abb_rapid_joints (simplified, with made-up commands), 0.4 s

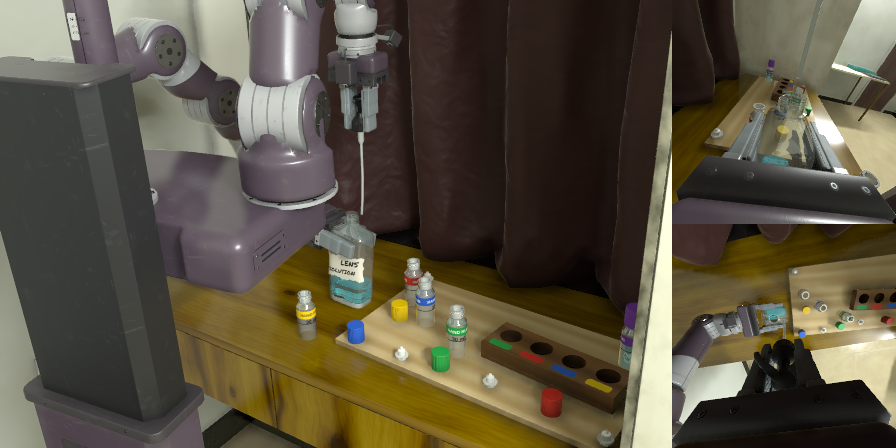R joints -10 16 7 115 1 42 -162, 400 -129 375, -1 1 -100, -15 -99 0, 30. L joints -13 76 47 38 -93 -80 -157, 398 -114 133, -21 -96 -18, -98 20 6, 56. Torso joints 832. Base. Camera -734 -704 770, 79 44 -42, 46 -88 -6
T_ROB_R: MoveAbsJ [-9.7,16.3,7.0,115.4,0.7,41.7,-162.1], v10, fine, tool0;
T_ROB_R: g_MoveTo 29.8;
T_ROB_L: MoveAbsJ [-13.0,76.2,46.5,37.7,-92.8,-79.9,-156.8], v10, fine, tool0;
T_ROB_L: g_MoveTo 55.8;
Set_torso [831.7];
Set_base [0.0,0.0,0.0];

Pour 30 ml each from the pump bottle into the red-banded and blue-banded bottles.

T_ROB_R: MoveAbsJ [7.9,14.7,9.0,118.2,0.2,38.6,-145.1], v300, fine, tool0;
T_ROB_R: g_MoveTo 23.9;
T_ROB_L: MoveAbsJ [-17.4,69.1,45.0,45.7,-95.9,-70.3,-134.8], v80, fine, tool0;
T_ROB_L: g_MoveTo 46.3;
